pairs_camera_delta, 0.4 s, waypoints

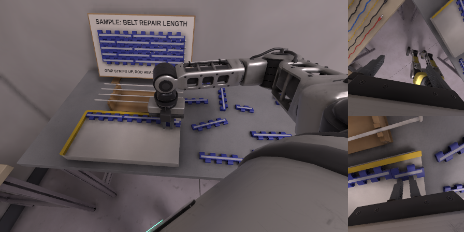R -23 34 530, 0 63 77, 100 5 -5, 17. L -376 101 63, 0 63 78, 85 -41 33, 110. Base. Head -32 51. Camera 483, 0 -63 -78

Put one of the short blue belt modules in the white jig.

R: position x=+0 y=-8 z=+9 rotation rx=+0.0 ry=+0.0 rz=+0.1 grip=-17 | L: position x=+0 y=+0 z=+0 | base forward=+0 left=+0 turn_left=+0.0 | head pan=+0.1 tilt=+0.0
